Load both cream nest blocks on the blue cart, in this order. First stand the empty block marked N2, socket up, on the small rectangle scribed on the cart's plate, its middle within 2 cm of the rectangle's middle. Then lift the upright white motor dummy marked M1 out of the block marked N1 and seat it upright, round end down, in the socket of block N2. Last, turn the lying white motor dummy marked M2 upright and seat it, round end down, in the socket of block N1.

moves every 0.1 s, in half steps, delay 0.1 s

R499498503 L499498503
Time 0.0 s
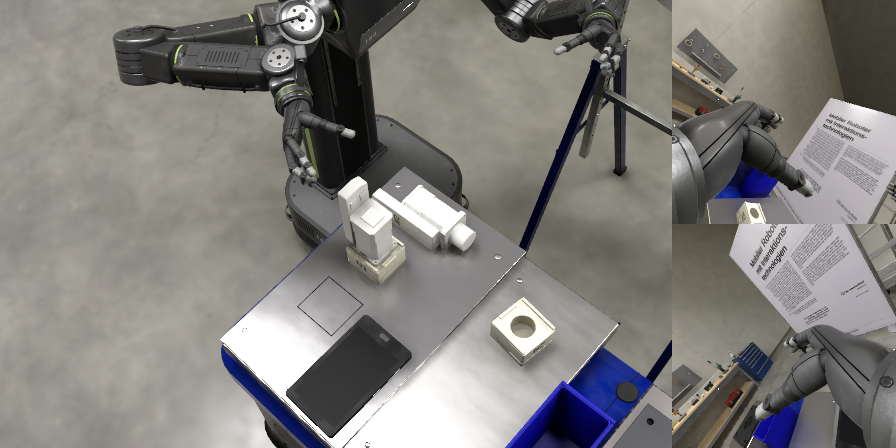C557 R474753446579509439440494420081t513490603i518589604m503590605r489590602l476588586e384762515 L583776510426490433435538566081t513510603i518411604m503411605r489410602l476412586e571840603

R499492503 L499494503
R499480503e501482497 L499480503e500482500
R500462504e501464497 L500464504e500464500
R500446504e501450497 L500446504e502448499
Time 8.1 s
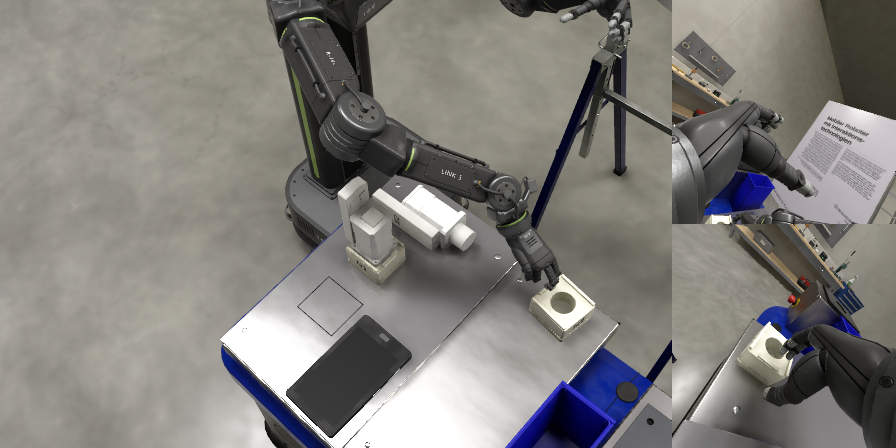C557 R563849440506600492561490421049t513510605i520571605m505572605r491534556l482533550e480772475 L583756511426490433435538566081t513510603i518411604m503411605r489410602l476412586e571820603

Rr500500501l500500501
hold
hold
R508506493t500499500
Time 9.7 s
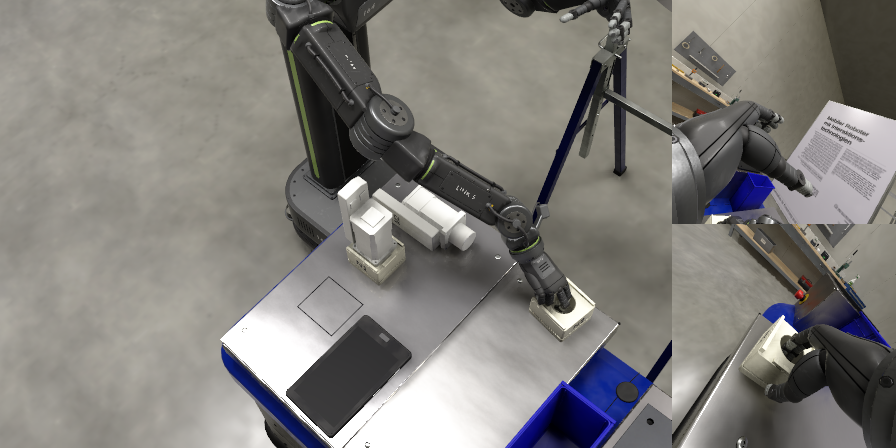C557 R570862434506599492561489421039t513513605i520564605m505565605r492534556l482533550e492785484 L583756511426490433435538566081t513510603i518411604m503411605r489410602l476412586e571820603

Rt500501500i500499500m500498500l501500500
Rt500507499i500496499m500496499
Rt499497501i500501501m500501501l500500501
Ri500501500
hold
R495498503
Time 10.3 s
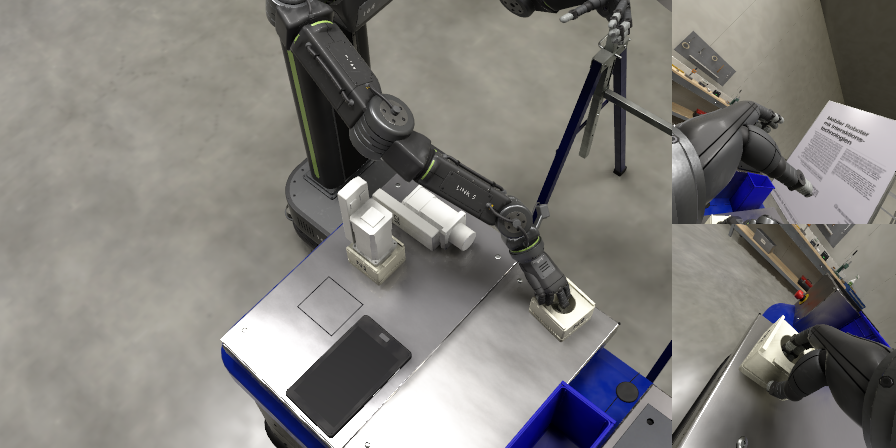C557 R570862434506599492561489421034t513517605i520562605m505563605r492534555l482533550e492785484 L583756511426490433435538566081t513510603i518411604m503411605r489410602l476412586e571820603

hold
hold
hold
Rt500504500i500498500m500497500
Rt500506500i500496500m500495500
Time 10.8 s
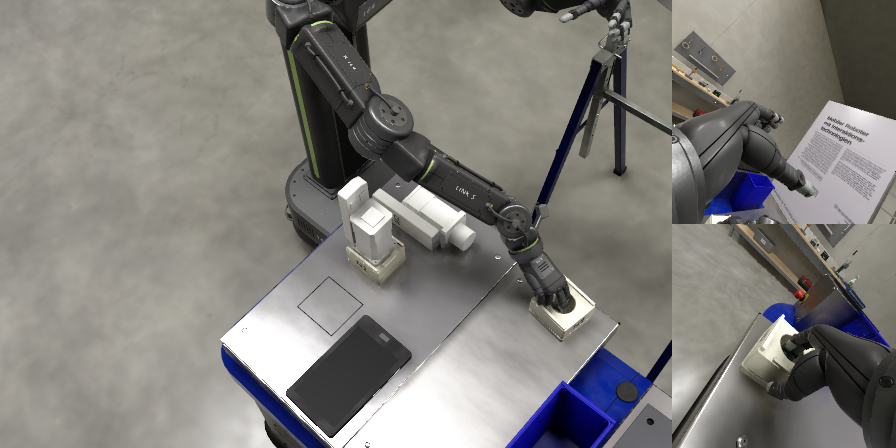C557 R569863434506599492561489421035t512516605i520563605m505563605r492534555l482533550e492785484 L583756511426490433435538566081t513510603i518411604m503411605r489410602l476412586e571820603

Ri500496500m500495500
Rt500506500i500496500m500495500
Rt500501500i500496500m500495500
Ri500496500m500495500
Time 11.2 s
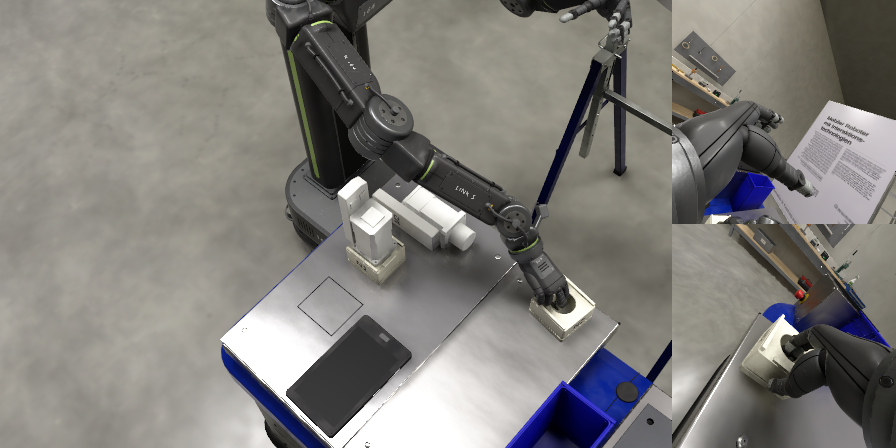C557 R569862434506599492561489421023t512522605i520558605m505557605r492534555l482533550e491785484 L583756511426490433435538566081t513510603i518411604m503411605r489410602l476412586e571820603

Ri500496500m500495500
Ri500496500m500500499
Ri500496500
hold
Rt502518495i499493498m499491497l500500499
Rt503531488i498487495m499484494r500500498l501500498
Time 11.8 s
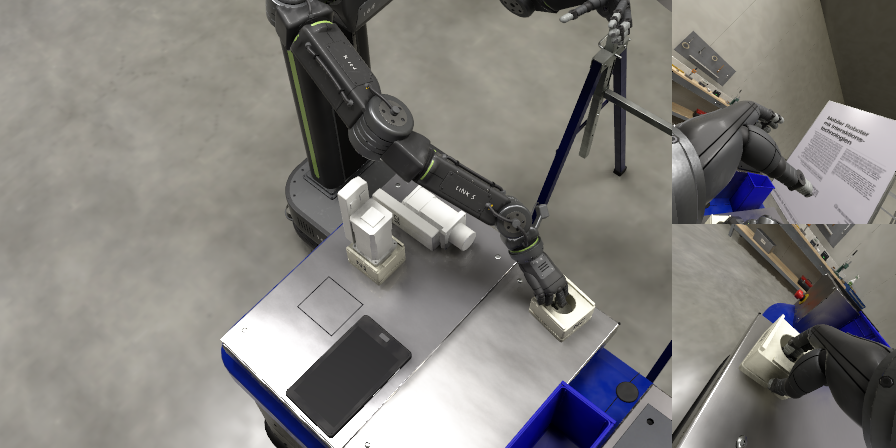C557 R569862434506599492561489421022t512521605i520553606m505556605r492534555l482533550e491785484 L583756510426490433435538566081t513510603i518411604m503411605r489410602l476412586e571820603

Rt505538481i497482492m499481492
Rt503530487i498486494m500485494r500500497l501500498
R497494502t504530487l501500498
R497478502r500500498e499482494
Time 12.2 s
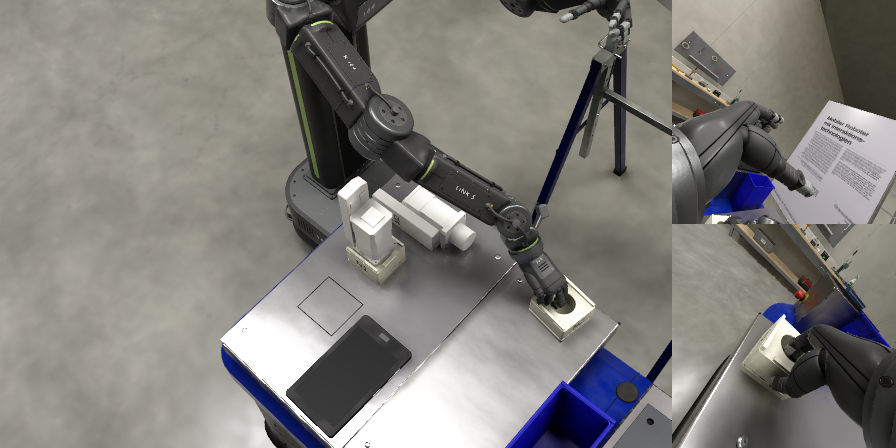C557 R569863434506599492561489421017t513524604i519553605m506554605r492534553l482533548e491785483 L583756511426490433435538566081t513510603i518411604m503411605r489410602l476412586e571820603

R497456502500498500500t503529487i499485494m498485493r500500498l500500498e493464484
R495422503t503531486i498484494m497483492r500500498l500500498
R487396498t504534483i498482493m497481491r500500498
R465382493500498500500t505538480i497480492m498479489r500500498l500500498
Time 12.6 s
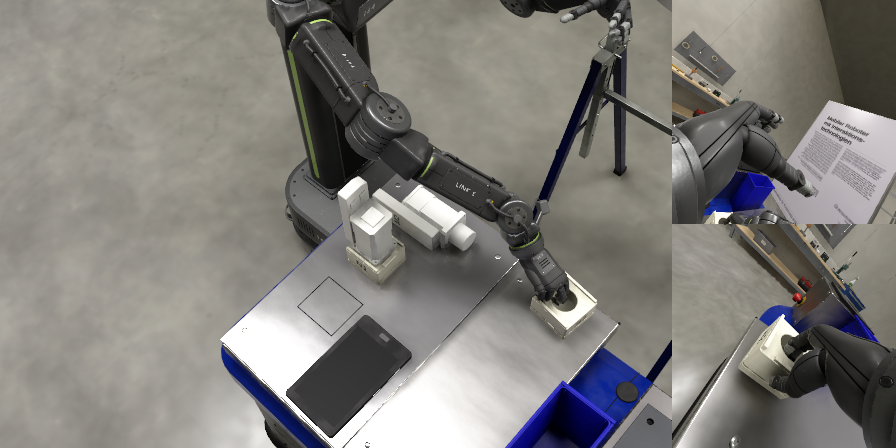C557 R569855434506599492561489422017t512524604i519553605m505554605r492533550l482533546e488776479 L583756510426490433435538566081t513510603i518411604m503411605r489410602l476412586e571820603

R439388483500496500500t506539478i497479490r500501498
R408414471t505540478l500501498e400436457
R385446463502496499500i496480491e390454463
R371474458502496499500t506540477i492484493m495478488r500501499e385468471
